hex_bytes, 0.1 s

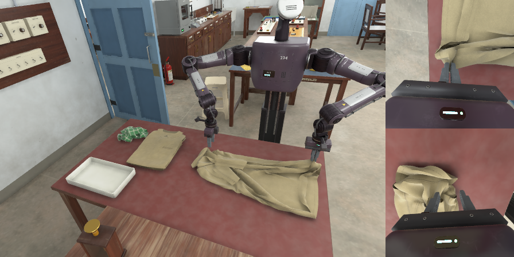R 52 848 1119, -2 100 -4, 37 4 93, 49. L 576 834 912, 0 100 -1, -94 0 35, 4. Base. Camera 932, -4 55 83, 100 7 0

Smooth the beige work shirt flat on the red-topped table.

7CB82C86D81F801813944800800800800800800FFF800800800
